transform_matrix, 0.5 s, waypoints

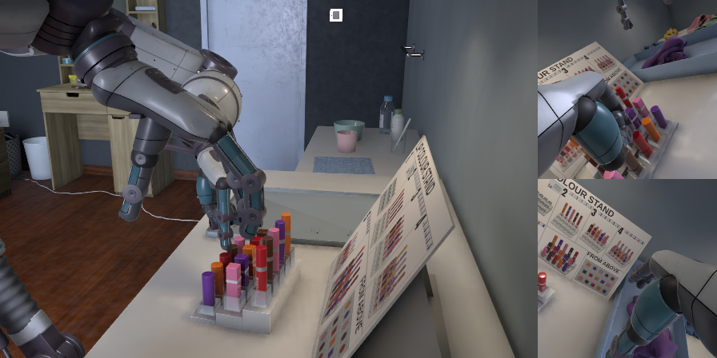R 581 -280 254, 0 0 -100, 100 0 0, 119, tips 21 -14 152, 30 130 154, 6 130 155. L 536 -7 99, 17 -30 -94, -69 65 -33, 0, tips 30 -54 100, 26 -60 154, 9 -55 94. Base. Camera 793 -796 462, -22 93 -30, 97 23 0
right matrix: 0.000 1.000 0.002 0.581 1.000 0.000 -0.003 -0.280 -0.003 0.002 -1.000 0.254; gripper: 0.119; thumb: 0.021 -0.014 0.152; index: 0.030 0.130 0.154; middle: 0.006 0.130 0.155
left matrix: -0.707 -0.685 0.175 0.536 -0.701 0.647 -0.299 -0.007 0.092 -0.334 -0.938 0.099; gripper: 0.000; thumb: 0.030 -0.054 0.100; index: 0.026 -0.060 0.154; middle: 0.009 -0.055 0.094
base: 0.000 0.000 0.000

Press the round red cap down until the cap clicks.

right matrix: 0.000 1.000 0.000 0.581 1.000 0.000 -0.001 -0.280 -0.001 0.000 -1.000 0.253
left matrix: -0.706 -0.687 0.172 0.537 -0.703 0.648 -0.292 -0.007 0.089 -0.327 -0.941 0.084; index: 0.025 -0.061 0.154; middle: 0.009 -0.055 0.093
